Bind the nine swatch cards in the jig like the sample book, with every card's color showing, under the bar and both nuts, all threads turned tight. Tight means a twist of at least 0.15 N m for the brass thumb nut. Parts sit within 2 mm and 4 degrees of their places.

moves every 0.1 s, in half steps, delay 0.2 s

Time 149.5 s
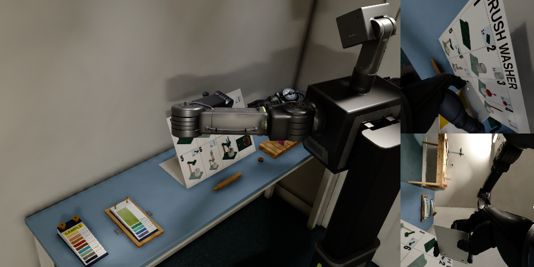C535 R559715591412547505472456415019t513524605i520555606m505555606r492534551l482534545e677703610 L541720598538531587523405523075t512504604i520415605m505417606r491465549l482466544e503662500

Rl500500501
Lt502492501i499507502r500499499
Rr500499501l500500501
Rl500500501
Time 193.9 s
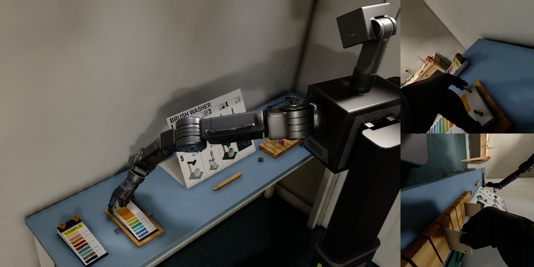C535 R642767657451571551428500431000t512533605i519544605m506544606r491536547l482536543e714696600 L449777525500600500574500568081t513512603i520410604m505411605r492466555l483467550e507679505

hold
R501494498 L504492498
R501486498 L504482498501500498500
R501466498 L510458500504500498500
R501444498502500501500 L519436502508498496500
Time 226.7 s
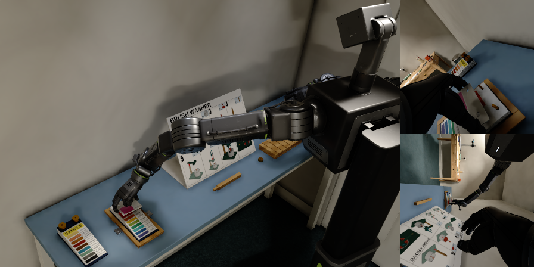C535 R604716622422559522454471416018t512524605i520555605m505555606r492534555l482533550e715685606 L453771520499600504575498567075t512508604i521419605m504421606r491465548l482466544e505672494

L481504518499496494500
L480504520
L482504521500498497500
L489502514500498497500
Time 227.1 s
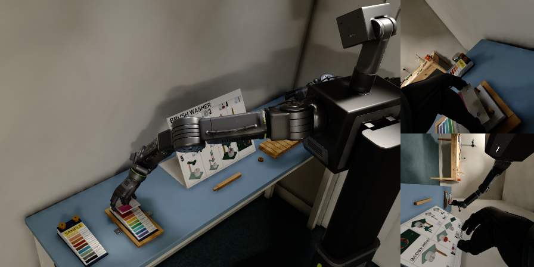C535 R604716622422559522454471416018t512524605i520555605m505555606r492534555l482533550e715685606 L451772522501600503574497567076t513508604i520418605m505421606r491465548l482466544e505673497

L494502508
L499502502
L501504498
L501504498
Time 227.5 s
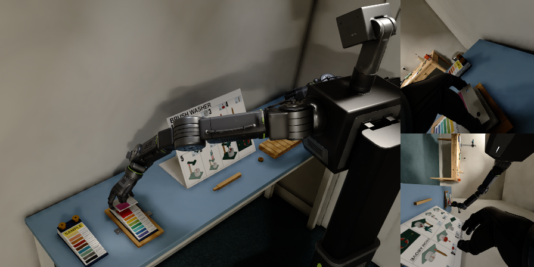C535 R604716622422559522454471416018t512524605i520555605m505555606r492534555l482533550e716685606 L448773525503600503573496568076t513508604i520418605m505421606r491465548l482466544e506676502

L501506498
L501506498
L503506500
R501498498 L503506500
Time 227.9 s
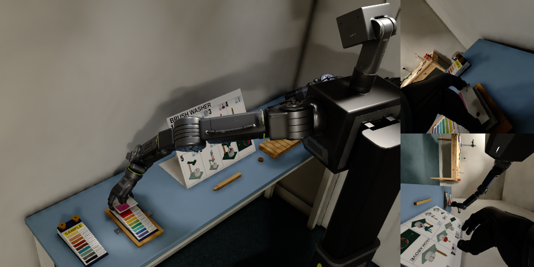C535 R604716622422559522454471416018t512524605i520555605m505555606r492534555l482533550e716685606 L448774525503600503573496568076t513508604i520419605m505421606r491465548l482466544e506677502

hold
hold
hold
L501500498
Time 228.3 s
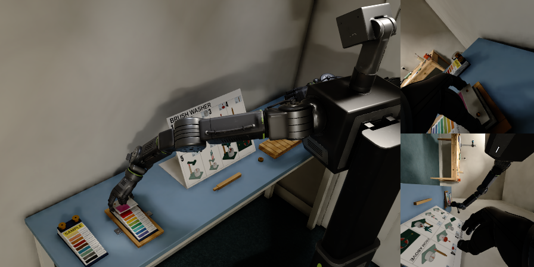C535 R604716622422559522454471416018t512524605i520555605m505555606r492534555l482533550e715685606 L448775525503600503573496568076t513508604i520419605m505421606r491465548l482466544e506678503

L501502498
L501504498
L503506500
L504506498
hold
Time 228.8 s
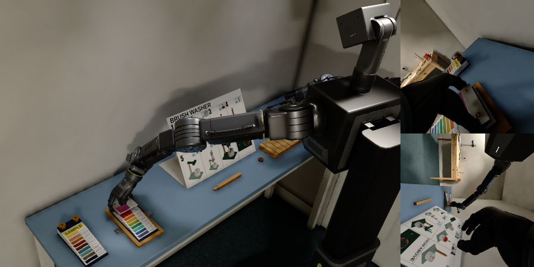C535 R604716622422559522454471416018t512524605i520555605m505555606r492534555l482533550e715685606 L448775525503600503573496568076t513508604i520419605m505421606r491465548l482466544e507678503

L501502498
L501502498t500493502i500506501m499503500
hold
hold
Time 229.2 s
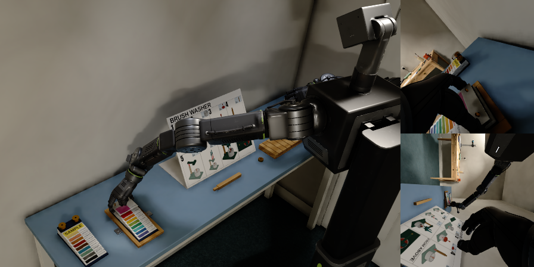C535 R604716622422559522454471416018t512524605i520555605m505555606r492534555l482533550e715685606 L448776525503600503573496568076t513508604i520419605m506420606r491465548l482466544e507679504

L503500500
hold
hold
Lt500496501i500502500m500501500
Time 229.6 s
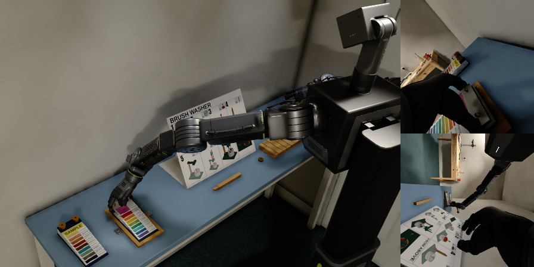C535 R604716622422559522454471416018t512524605i520555605m505555606r492534555l482533550e715685606 L448776524503600503573496568076t512508604i520419606m505420606r491465548l482466544e507679504

Lt500501500i500501500m500501500
Li500499500m500499500
Lt500501499i500498500m500499500
Li500498500m500498500
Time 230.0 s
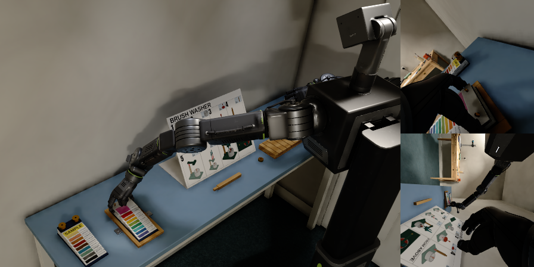C535 R604716622422559522454471416018t512524605i520555605m505555606r492534555l482533550e715685606 L448776525503600503573496568078t512509604i520419605m505420605r491465548l482466544e507679504

Li500497500m500497500
Lt500501500m500496500
Li500496499m500494500r500500501l500500501
Li500497499m500494500r500500503l500502502
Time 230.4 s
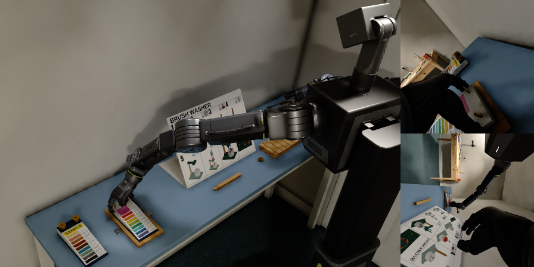C535 R604716622422559522454471416018t512524605i520555605m505555606r492534555l482533550e715685606 L448777525503600503573496568080t512510603i520416605m505418605r491465548l482466544e507679504

Lr500501503l500501504
Li500498500r500502503
Lr500502503l501500502
Lr500501503l501500501
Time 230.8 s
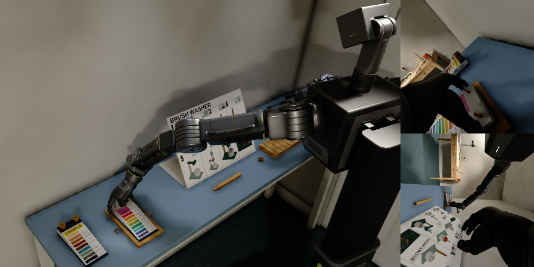C535 R604716622422559522454471416018t512524605i520555605m505555606r492534555l482533550e715685606 L448777525503600503573496568081t512511603i520412604m505411606r492465551l482467547e507679504

Ll500500501
Ll500500502
Lr500500501
Lr500500501
hold
Lr500499501
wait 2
L503490500
L503480500
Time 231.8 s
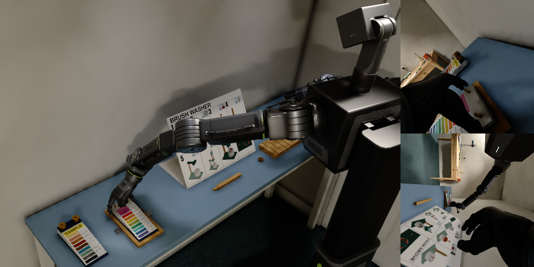C535 R604716622422559522454471416018t512524605i520555605m505555606r492534555l482533550e715685606 L448777525503600503573496568081t512511603i520411604m505410606r492467555l482467550e507679504

L501462498
L502448497
L501438498
L504438498
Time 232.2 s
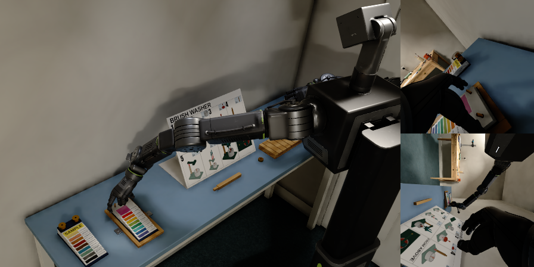C535 R604716622422559522454471416018t512524605i520555605m505555606r492534555l482533550e715685606 L448774525503600503573496568081t512511603i520411604m505410606r492466555l482467550e506677503

L501448498
L501462498
L503478500
L503488500
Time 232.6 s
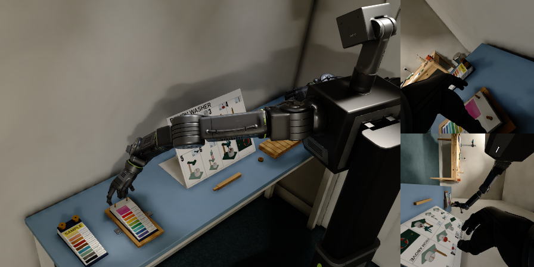C535 R604716622422559522454471416018t512524605i520555605m505555606r492534555l482533550e715685606 L448765525503600503573496568081t512511603i520411604m505410606r492466555l482467550e505670497

hold
hold
hold
Rt500499500i500502501m500500499
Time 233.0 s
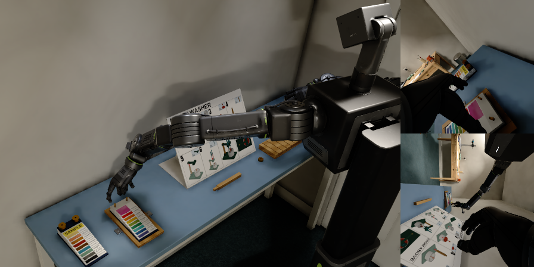C535 R604716622422559522454471416018t512524605i520555605m505555606r492534555l482533550e715685606 L448761525503600503573496568081t512511603i520411604m505410606r492466555l482467550e504669495

Rt500492501i499510502m499494495
Rt500480501i497522501m499484481
Rt500471499i494528498m499483468
Rt500473497i494524496m501488467
Rm501497476
hold
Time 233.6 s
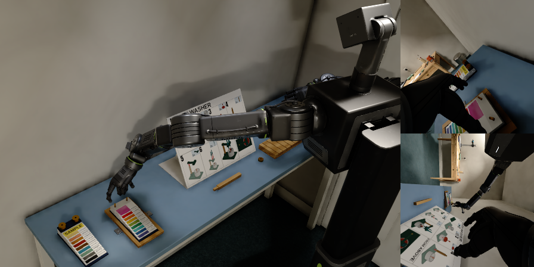C535 R604716622422559522454471416038t512507606i517575607m504540587r492534555l482533550e715685606 L448761525503600503573496568081t512511603i520411604m505410606r492466555l482467550e504669495

hold
hold
Rm500500499
R505494504 L503494500
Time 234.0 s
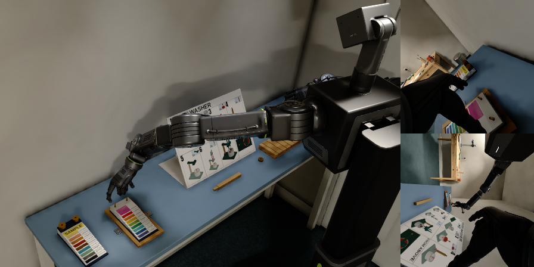C535 R604716622422559522454471416060t512490603i513589603m505537563r492534555l482533550e715685606 L448761525503600503573496568081t512511603i520411604m505410606r492466555l482467550e504669495

R506486512 L504484501
R508476526 L513472510504506501500
R511466536 L525462524510514500500
R512460541 L545458546520524500500
R512464537 L564458568530534500500
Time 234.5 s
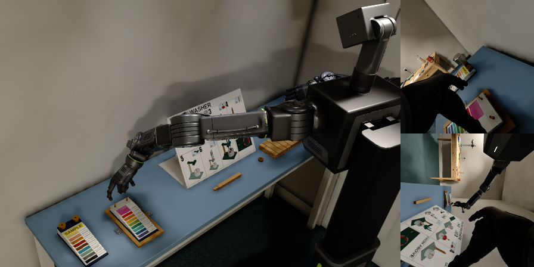C535 R605713625422559522454471416061t512490603i513589603m505537562r492534555l482533550e715685606 L449759526503600504574495567081t512511603i520411604m505410606r492466555l482467550e504668494

R508472526 L581460585536544499500
R505484514 L591458593540550497500
L599448591540554497500
L602432584537554498500
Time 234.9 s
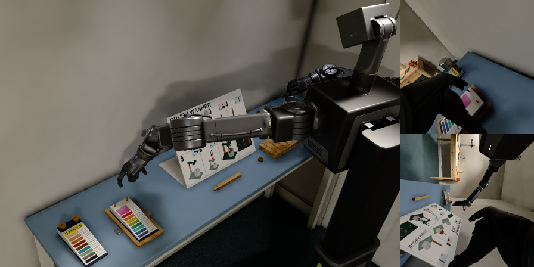C535 R606708631422559522454471416061t512490603i513589603m505537562r492534555l482533550e715682607 L460752538505598520586486549081t512511603i520411604m505410606r492466555l482467550e505663485

L607416575531554498500
L607402567528554499500
L609394561526556499500
L607390560524556498500
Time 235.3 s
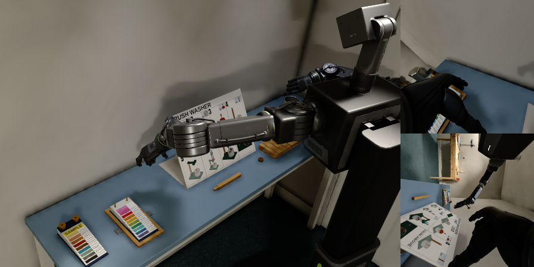C535 R606707631422559522454471416061t512490603i513589603m505537562r492534555l482533550e715682608 L477741553514592536596478517081t512511603i520411604m505410606r492466555l482467550e507661476

L607388560524556498500
L607388560524554498500
L603394557521552498500
L595402551521548498500
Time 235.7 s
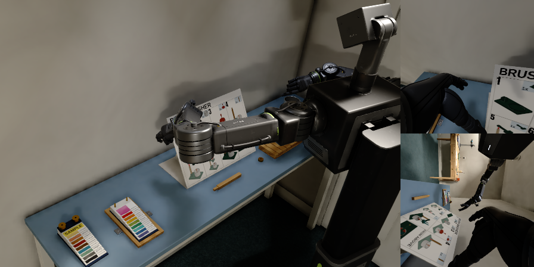C535 R606707631422559522454471416061t512490603i513589603m505537562r492534555l482533550e715682608 L495722563527587541596478483081t512511603i520411604m505410606r492466555l482467550e509659468

L577420540517540498500
L557440530514530498500
L536464519508520499500
L520482510
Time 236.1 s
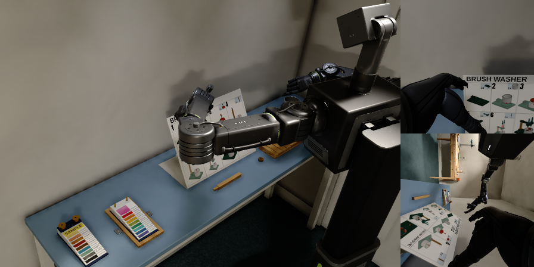C535 R606708631422559522454471416061t512490603i513589603m505537562r492534555l482533550e714682608 L510707572538582542588481457081t512511603i520411604m505410606r492466555l482467550e510657467

hold
hold
hold
hold
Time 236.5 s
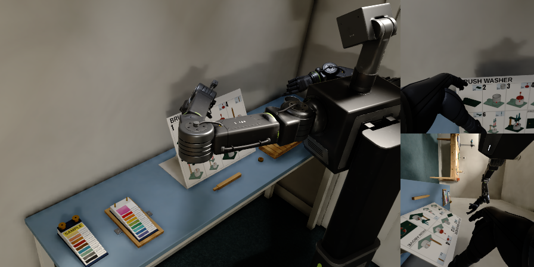C535 R606708631422559522454471416061t512490603i513589603m505537562r492534555l482533550e715682608 L513703574541581542585482451081t512511603i520411604m505410606r492466555l482467550e510657468

B500499501
B500494507
B500484518
B500472531
R510500503 B500460544
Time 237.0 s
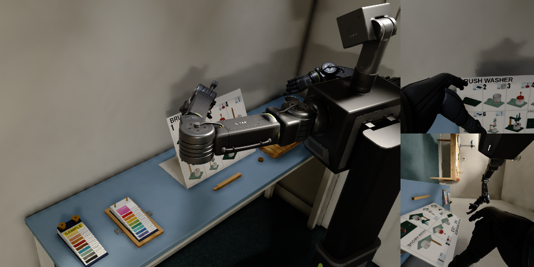C535 R605707631422559521455471415061t512490603i513589603m505537562r492534555l482533550e715682609 L513704572541581542586482452081t512511603i520411604m505410606r492466555l482467550e511657467

B500451554
B500444562
L503498500 B501439567
B502436570
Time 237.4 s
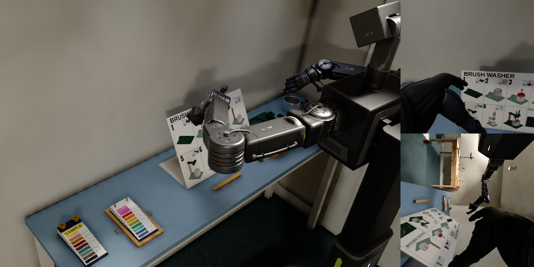C535 R605707636420559510467471410061t512490603i513589603m505537562r492534555l482533550e716682625 L522703564534581547592482464081t512511603i520411604m505410606r492466555l482467550e530657461

B502437571
B502439568
B501444563
B501450555
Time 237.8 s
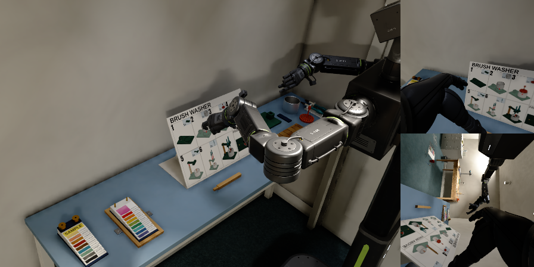C535 R602707640419558495484471406061t512490603i513589603m505537562r492534555l482533550e712682653 L533703555525581553597482481081t512511603i520411604m505410606r492466555l482467550e564657454

B500459546
B500470534
B500482521
B500493508
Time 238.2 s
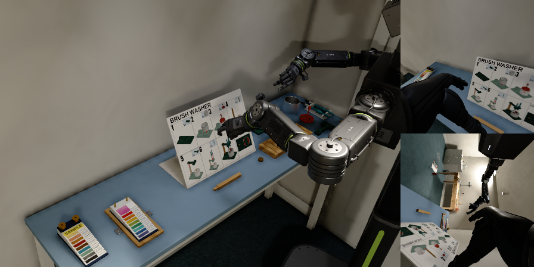C535 R599708645421558481502470404061t512490603i513589603m505537562r492534555l482533550e705682676 L547703549515581556598482499081t512511603i520411604m505410606r492466555l482467550e593657455

hold
hold
hold
hold
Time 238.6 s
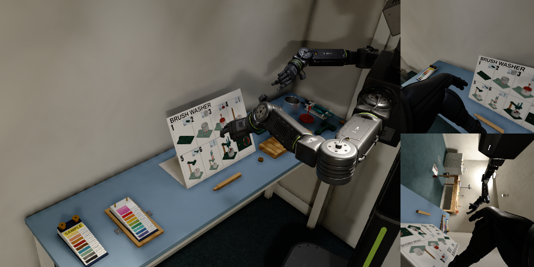C535 R598708645422559479504471404061t512490603i513589603m505537562r492534555l482533550e703682680 L548703548514581557598482502081t512511603i520411604m505410606r492466555l482467550e599657455

hold
hold
hold
hold
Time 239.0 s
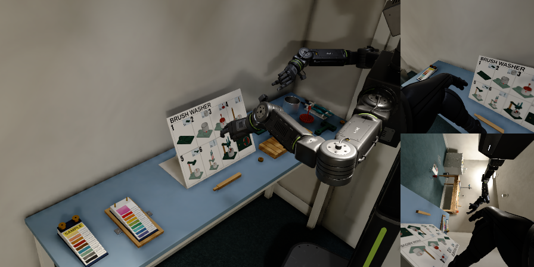C535 R598708645422559479504471404061t512490603i513589603m505537562r492534555l482533550e703682680 L548703548514581557598482501081t512511603i520411604m505410606r492466555l482467550e599657455

hold
R503504500 L503504500
R503518500e498520499 L503518500e499518502
R503538500e498538499 L503536500e499536502
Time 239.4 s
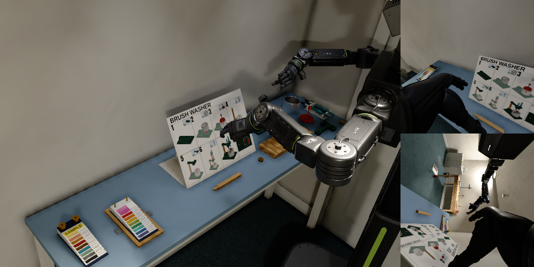C535 R598708645422559479504471404061t512490603i513589603m505537562r492534555l482533550e703682680 L548703548514581557598482501081t512511603i520411604m505410606r492466555l482467550e599657455

R503554500e498552499 L503554500e499550502
R502560501e498556499 L503560500e496554502
R503558500e498556499 L503558500e496554502
R503550500e497554500 L503550500e499554502
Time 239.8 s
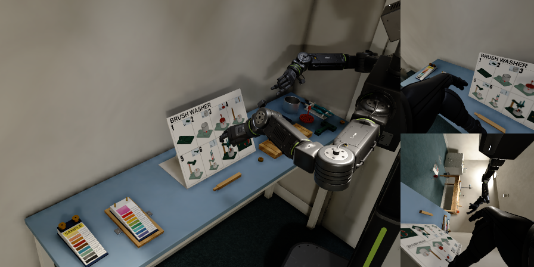C535 R598714645422559479504471404061t512490603i513589603m505537562r492534555l482533550e703687680 L548710548514581557598482501081t512511603i520411604m505410606r492466555l482467550e599661455

R503536500e499546502 L503536500e500550500
hold
hold
R501500498
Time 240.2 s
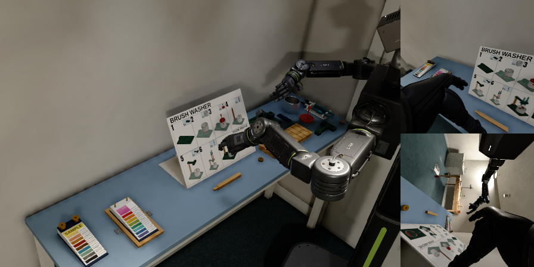C535 R598723645422559479504471404061t512490603i513589603m505537562r492534555l482533550e703696680 L548718548514581557598482501081t512511603i520411604m505410606r492466555l482467550e599670455

hold
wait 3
R504508508501504496500t500507501i499495501
R504518518500508490500t500510499i499487496
R505538536497516480500t500514494i500482489
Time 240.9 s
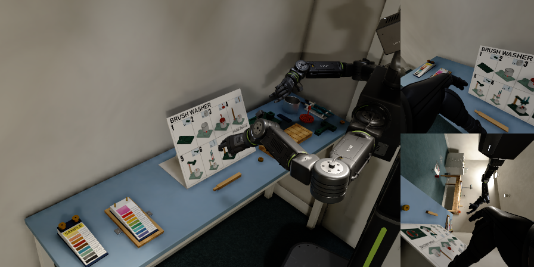C535 R598723645422559479504471404061t512490603i513589603m505537562r492534555l482533550e703698680 L548719548514581557598482501081t512511603i520411604m505410606r492466555l482467550e599672455

R508556553496522469500t500514487i500486487
R509576572495530459500t501510488i501490491
R511586586495536454500t500510492i500497497
R515592594495538449500t500503497i501496499
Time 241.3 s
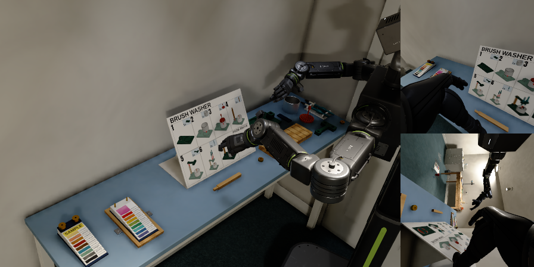C535 R599727649425564483496470405039t512502601i513572597m505537562r492534555l482533550e704697680 L548719548514581557598482501081t512511603i520411604m505410606r492466555l482467550e599672455

R524590598494538448500t500504499
R540584600495536449500
R557576605496536452500i500499500
R575566606496532452500i500498500
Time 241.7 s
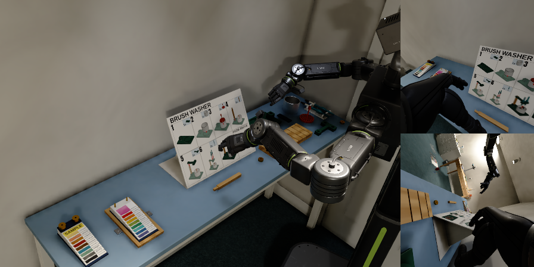C535 R601744666446584494466472410026t513512591i513565591m505537562r492534555l482533550e702696681 L548719548514581557598482501081t512511603i520411604m505410606r492466555l482467550e599672455

R587558607496532455500t500503499i500495499m500500498r500500498l500500499
R591554608496530455500t500499500i500499500m500499500r500499500l501500500
R593554607495528456500t501500501i500502501m500500501
R584556595496524462500t500499501m500500501l500500501
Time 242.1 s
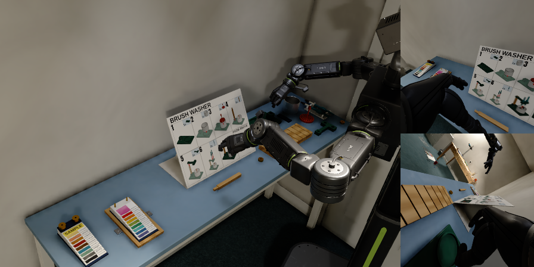C535 R613757684470595500443482420022t513515590i514563591m505537562r492534555l482533549e703695681 L548719548514581557598482501081t512511603i520411604m505410606r492466555l482467550e599672455

R571558578497520468500
R551556555498516476500
R532552534500510483500
R517540518
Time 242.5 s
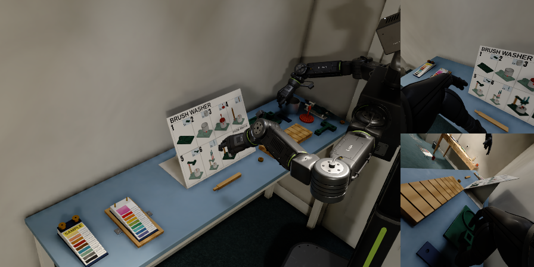C535 R628767701493600500429495430023t513515591i514564592m505537562r492533555l482533550e702695681 L548719548514581557598482501081t512511603i520411604m505410606r492466555l482467550e599672455

R508528506
R503516500
hold
hold
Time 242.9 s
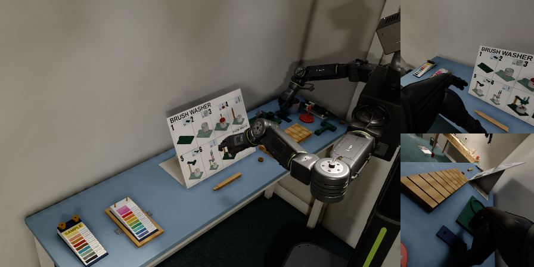C535 R632774706500600500426500433023t513515591i514564592m505537562r492533555l482533550e698699680 L548719548514581557598482501081t512511603i520411604m505410606r492466555l482467550e599672455

hold
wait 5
R502504497
R502510497
R504522495
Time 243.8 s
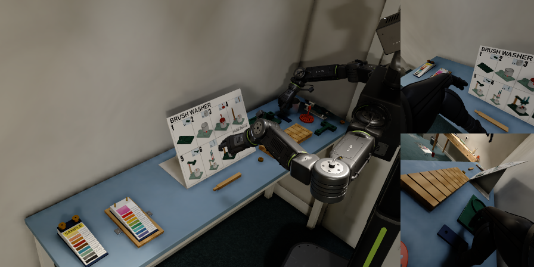C535 R632775705500600500426500433023t513515591i514564592m505537562r492533555l482533550e697699680 L548719548514581557598482501081t512511603i520411604m505410606r492466555l482467550e599672455

R502530497500498500500
R504538495
R502540497502498501500
R502536497
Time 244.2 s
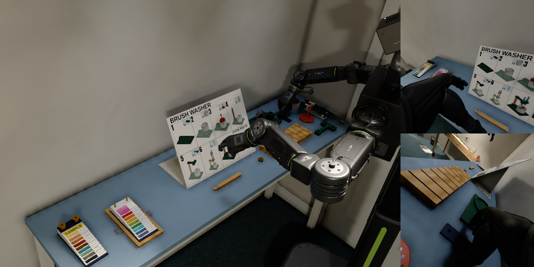C535 R632779705500600500426500433023t513515591i514564592m505537562r492533555l482533550e696701679 L548719548514581557598482501081t512511603i520411604m505410606r492466555l482467550e599672455

R501526498
R501518498
R501510498
R501504498500500500500
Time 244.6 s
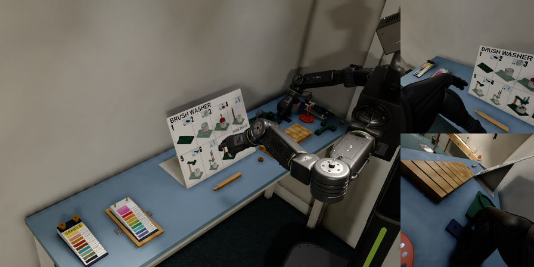C535 R632785705500600500427500432023t513515591i514564592m505537562r492533555l482533550e693704677 L548719548514581557598482501081t512511603i520411604m505410606r492466555l482467550e599672455

R501500498
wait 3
R501500498
Rt501503500i500497500
Rt501505500i500495500
hold
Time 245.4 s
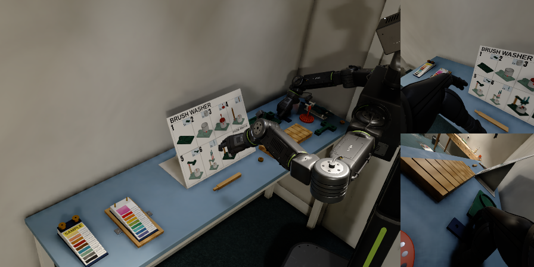C535 R632786705500600500427500432023t513515591i514564592m505537562r492533555l482533550e692705677 L548719548514581557598482501081t512511603i520411604m505410606r492466555l482467550e599672455

Ri500495500
Ri501495500
Rt500502500i501495500
Rt500502500i501495500
